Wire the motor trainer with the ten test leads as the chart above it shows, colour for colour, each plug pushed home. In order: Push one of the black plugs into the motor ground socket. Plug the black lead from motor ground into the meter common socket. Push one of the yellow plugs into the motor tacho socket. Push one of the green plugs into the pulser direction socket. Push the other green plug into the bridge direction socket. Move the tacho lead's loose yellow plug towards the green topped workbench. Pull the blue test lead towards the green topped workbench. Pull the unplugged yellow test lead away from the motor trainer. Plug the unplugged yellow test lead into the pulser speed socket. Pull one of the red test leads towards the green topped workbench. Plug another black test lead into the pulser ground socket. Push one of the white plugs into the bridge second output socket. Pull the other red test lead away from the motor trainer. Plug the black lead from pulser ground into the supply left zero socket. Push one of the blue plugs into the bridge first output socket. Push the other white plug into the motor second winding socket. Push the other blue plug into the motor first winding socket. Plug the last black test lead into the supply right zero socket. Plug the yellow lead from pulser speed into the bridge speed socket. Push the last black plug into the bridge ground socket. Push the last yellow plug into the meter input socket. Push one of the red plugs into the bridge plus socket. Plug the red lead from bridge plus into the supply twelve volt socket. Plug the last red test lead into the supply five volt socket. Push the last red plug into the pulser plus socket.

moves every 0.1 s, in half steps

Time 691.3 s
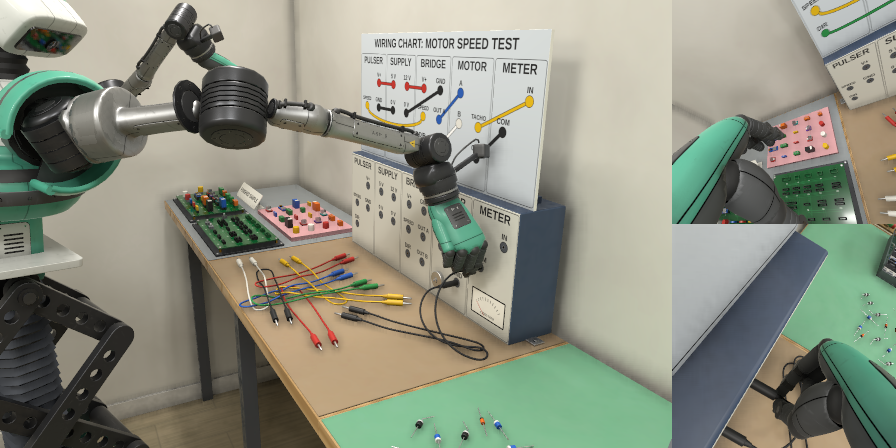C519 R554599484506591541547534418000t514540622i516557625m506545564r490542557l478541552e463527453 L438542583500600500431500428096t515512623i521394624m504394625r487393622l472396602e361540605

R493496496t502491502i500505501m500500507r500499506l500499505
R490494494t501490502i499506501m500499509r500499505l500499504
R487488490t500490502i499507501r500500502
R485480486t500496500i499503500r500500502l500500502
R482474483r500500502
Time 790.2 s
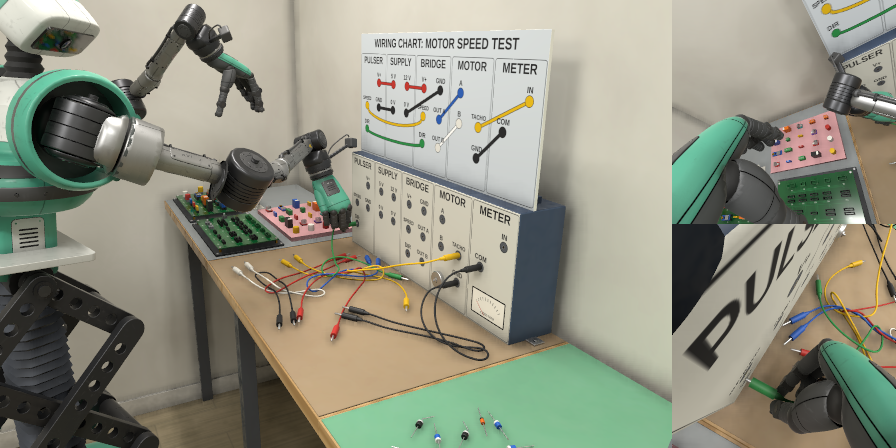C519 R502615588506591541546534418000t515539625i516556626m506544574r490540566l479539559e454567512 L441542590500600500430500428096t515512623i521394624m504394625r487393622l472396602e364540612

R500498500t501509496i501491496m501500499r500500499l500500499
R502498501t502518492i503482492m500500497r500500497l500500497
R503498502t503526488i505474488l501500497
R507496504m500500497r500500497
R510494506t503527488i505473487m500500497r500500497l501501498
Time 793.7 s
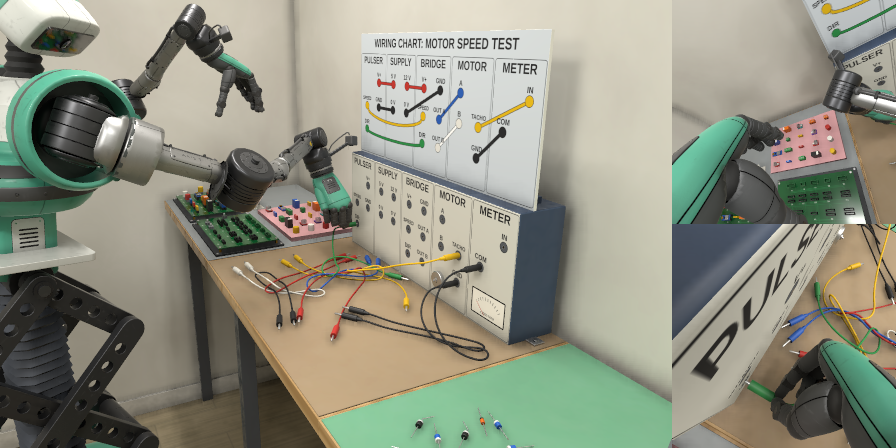C519 R502614588506591541546534418000t516541622i517555623m506544572r490540564l479539558e454567512 L441542590500600500430500428096t515512623i521394624m504394625r487393622l472396602e364540612

R498510503t500508497i501492497m500500497r500500497l501501497
Rt499500500i499500500m500500497r500500497l501501498
Rt499498501i499502501m500500497l500501498
Rt499497501i499503502m500500497r500500497l500500498
Rt500499501i500501501r500501498l500501499
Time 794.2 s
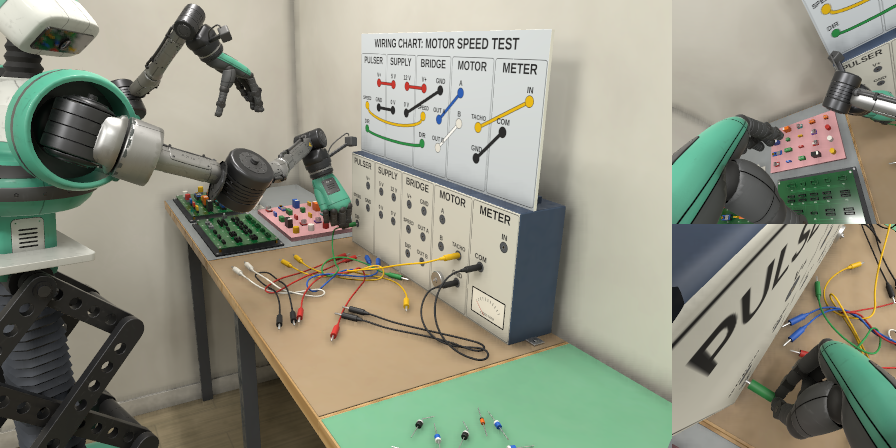C519 R502614588507591541546534418000t516541622i517554623m507544568r490540560l479540554e453567512 L440542590500600500430500428096t515512623i521394624m504394625r487393622l472396602e364540612

Rm500500499r500501500
Rt500501500i500499500m500500502r500501502l500500502
hold
R501506503m500500502
R504506505t500501500r500500501
R507504509m500500501l501499501
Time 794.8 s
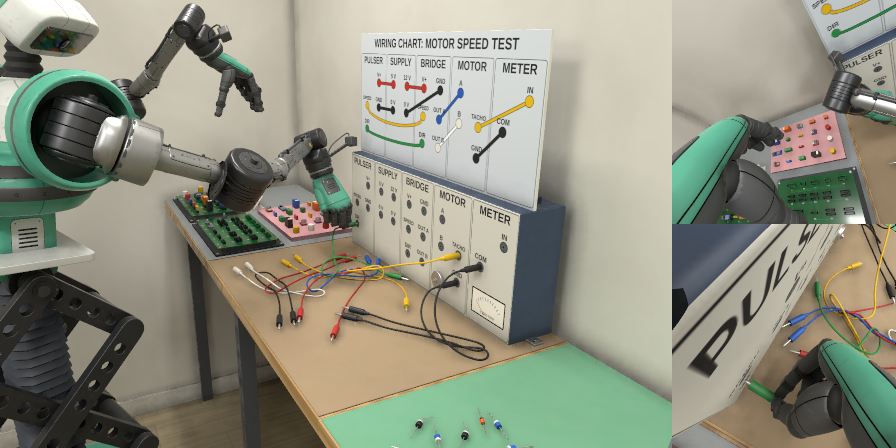C519 R502614588507591541546534418000t516541623i517554623m507544569r490541561l478540555e453567513 L440542590500600500430500428096t515512623i521394624m504394625r487393622l472396602e364540612

R510504511
R512502514
R514502515500500500500
R518502517t501501500
R518502517
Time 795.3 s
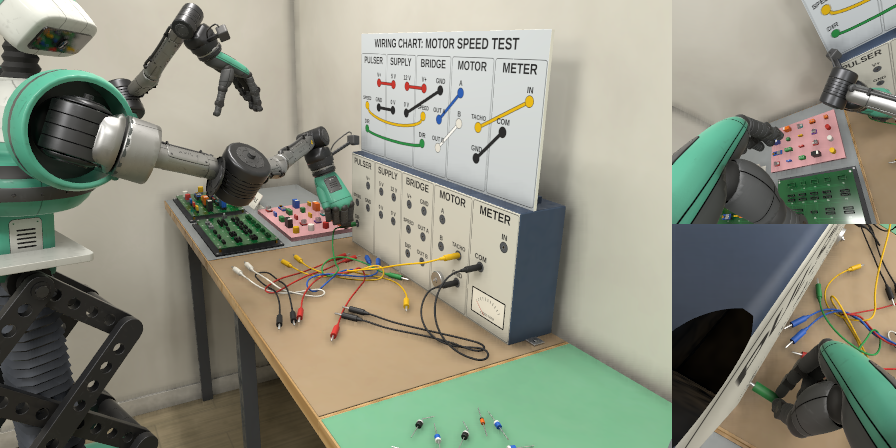C519 R504613589507591541545534417000t514541623i516558625m507544570r490541562l479539556e452564516 L440542589501600500430501428096t515512623i521394624m504394625r487393622l472396602e364540612

R511504516i501495499
R504504512
Ri501492498
hold
hold
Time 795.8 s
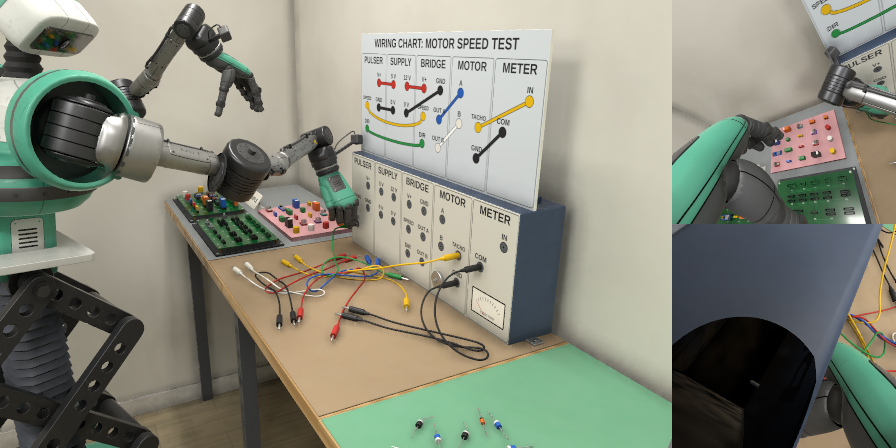C519 R506613590507591540545533417000t515540623i515560626m507544570r490541562l479539556e452563517 L440542590500600500430500428096t515512623i521394624m504394625r487393622l472396602e364540612

R492506502t501501499i501494498
R486506496t500501500i500498500e509508482
R482506494t499500500i500501500e510508480
R482504494t498499500i499502500
R485498491t499498500i500502500
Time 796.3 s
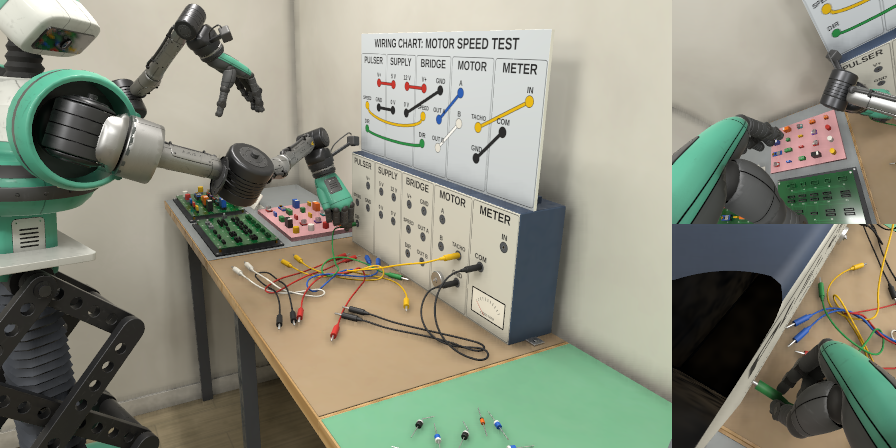C519 R503614590507591541546534418000t515538624i515563626m507544570r490541562l479539556e453565514 L441542590500600500430500428096t515512623i521394624m504394625r487393622l472396602e364540612

R488488488t500498500i500502500
R488480486t500498500i500502500
R489476484t500496500i500500499m500500502r500500502l500500502
R488478486t500495501i500499500
R487484490i500499500m500499503
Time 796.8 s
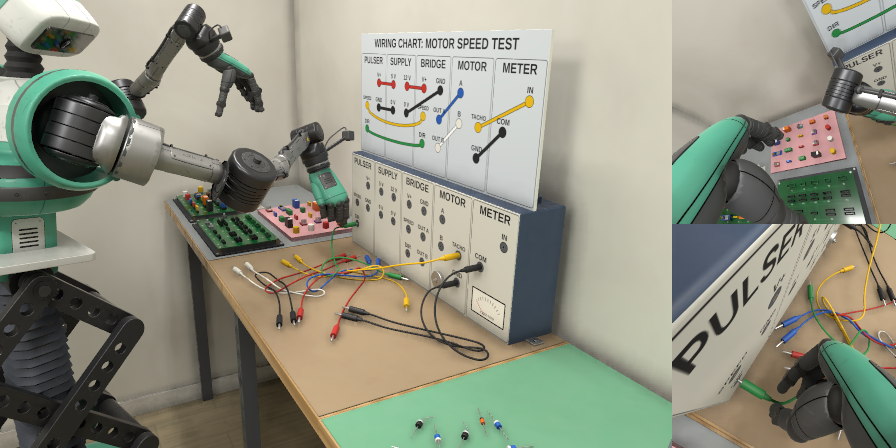C519 R500610586507591541546534418004t515534624i515563625m507544571r490541563l479539558e455566509 L441542590500600500430500428096t515512623i521394624m504394625r487393622l472396602e364540612

R490492497t500497501m500500502r500500502l500500502
Rm500500502
R500498500
Rr500499501
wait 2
R508504502t500501500i500498500
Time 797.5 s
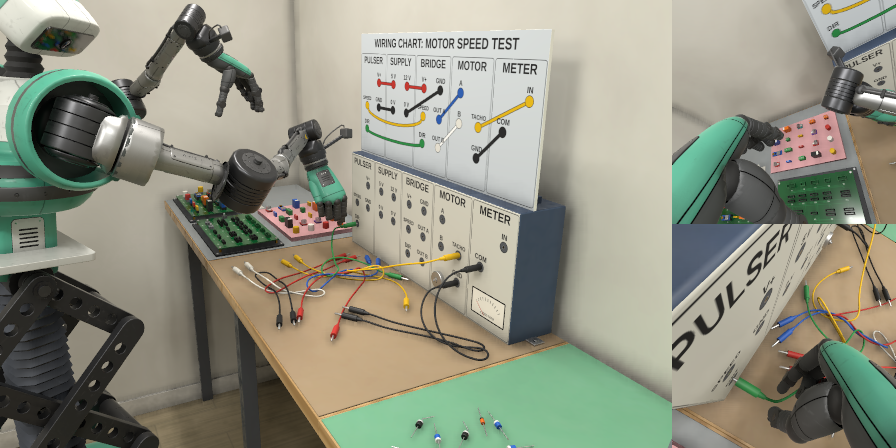C519 R499609586506591541546534418007t515531625i515563626m507544574r491540566l479539560e456566508 L441542590500600500430500428096t515512623i521394624m504394625r487393622l472396602e364540612

R518512506
R517520510
R512524512
R504522509
R499518506
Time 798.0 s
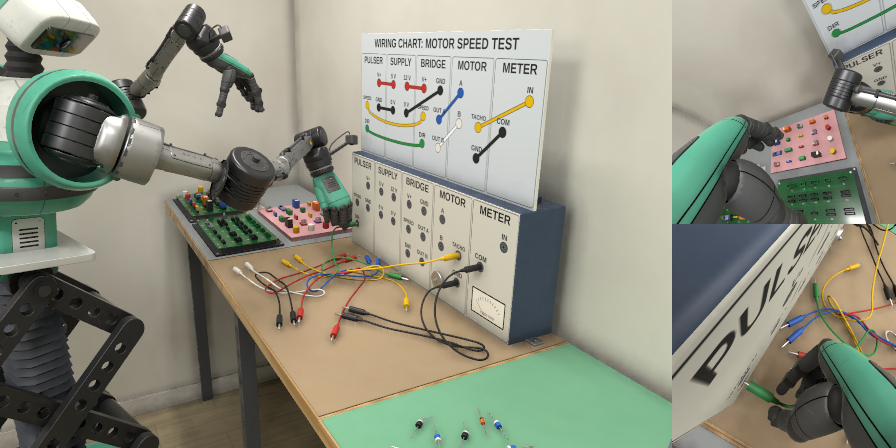C519 R502614588506591541546534418005t515532625i516561626m507544574r491540566l479539560e454566512 L441542590500600500430500428096t515512623i521394624m504394625r487393622l472396602e364540612

R498512503
hold
hold
hold
Rt500505500i500494500
hold
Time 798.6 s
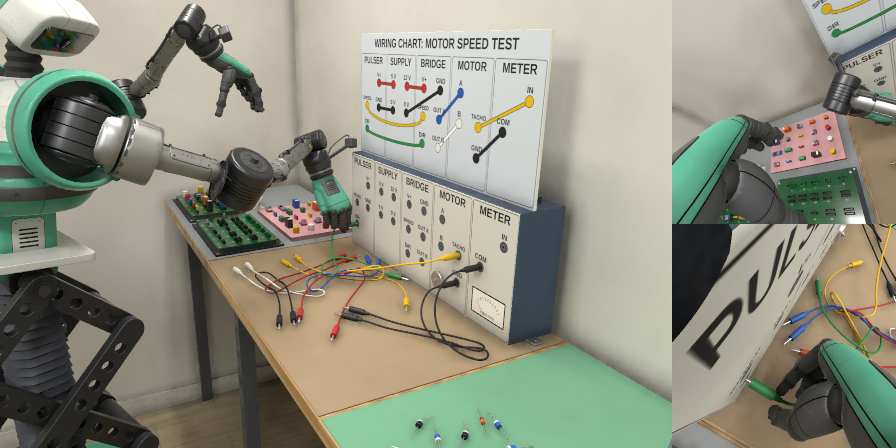C519 R502615588506591541546534418002t515534625i516559626m507544574r491540566l479539560e453566512 L441542590500600500430500428096t515512623i521394624m504394625r487393622l472396602e364540612

R500500500t500505500i501494500
Rt500505500i501493500
Rt500505500i500499500
Rt501506498i501492498
Rt502519493i504480492m500500498r500500497l500500498
